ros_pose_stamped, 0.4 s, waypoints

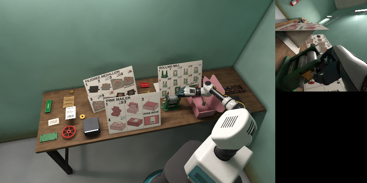R 461 -457 146, 62 22 -75, 42 72 55, 32, tips 15 14 124, 15 79 125, 7 44 72, -10 40 66, -22 39 60. Base. Camera 39 450 1319, 45 -44 -77, -67 -74 3
pose: {position: {x: 0.4612, y: -0.4574, z: 0.1458}, orientation: {x: 0.302, y: 0.887, z: 0.217, w: 0.276}}
gripper: {position: 0.0323}
thumb: {thumb_x: 0.0151, thumb_y: 0.0142, thumb_z: 0.1245}
index: {index_x: 0.0154, index_y: 0.0794, index_z: 0.1254}
middle: {middle_x: 0.0066, middle_y: 0.0436, middle_z: 0.0722}
ring: {ring_x: -0.0099, ring_y: 0.0403, ring_z: 0.0658}
little: {little_x: -0.0217, little_y: 0.0390, little_z: 0.0598}
base: {forward: 0.0000, left: 0.0000, turn_left: 0.000}

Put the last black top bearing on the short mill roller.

pose: {position: {x: 0.4640, y: -0.4491, z: 0.1420}, orientation: {x: 0.300, y: 0.888, z: 0.217, w: 0.274}}
gripper: {position: 0.0317}
thumb: {thumb_x: 0.0153, thumb_y: 0.0139, thumb_z: 0.1244}
index: {index_x: 0.0155, index_y: 0.0787, index_z: 0.1254}
middle: {middle_x: 0.0065, middle_y: 0.0437, middle_z: 0.0742}
ring: {ring_x: -0.0100, ring_y: 0.0400, ring_z: 0.0655}
little: {little_x: -0.0215, little_y: 0.0390, little_z: 0.0599}
base: {forward: 0.0001, left: 0.0002, turn_left: 0.000}
